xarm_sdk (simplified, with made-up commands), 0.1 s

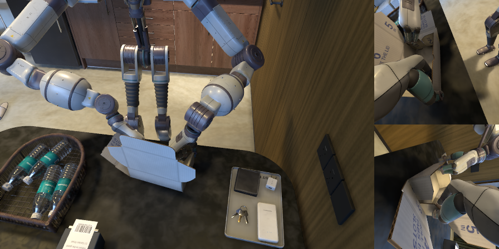R 623 64 60, 64 -7 -76, 11 99 1, 0, tips 22 49 153, 25 66 154, 9 56 78. L 565 289 40, -6 31 -95, -19 93 31, 13, tips 24 -33 153, 24 -78 153, 9 -54 88. Base. Camera 1261 335 910, -72 -5 -70, -7 100 0
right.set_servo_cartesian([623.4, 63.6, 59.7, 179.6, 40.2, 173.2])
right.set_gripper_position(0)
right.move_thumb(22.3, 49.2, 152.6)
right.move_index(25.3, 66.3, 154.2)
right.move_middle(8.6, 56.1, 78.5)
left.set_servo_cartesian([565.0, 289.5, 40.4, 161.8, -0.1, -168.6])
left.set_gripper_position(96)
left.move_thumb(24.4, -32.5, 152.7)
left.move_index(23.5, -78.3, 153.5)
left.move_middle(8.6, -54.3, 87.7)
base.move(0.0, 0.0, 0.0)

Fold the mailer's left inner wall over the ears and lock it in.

right.set_servo_cartesian([623.6, 63.9, 59.4, 179.7, 40.2, 173.3])
right.move_thumb(31.0, 72.8, 143.2)
right.move_index(29.2, 43.5, 143.6)
right.move_middle(8.6, 56.1, 78.4)
left.set_servo_cartesian([567.3, 289.2, 36.1, 159.0, -0.5, -175.0])
left.set_gripper_position(0)
left.move_thumb(20.9, -37.0, 152.5)
left.move_index(23.9, -75.7, 152.8)
left.move_middle(8.6, -54.2, 83.7)
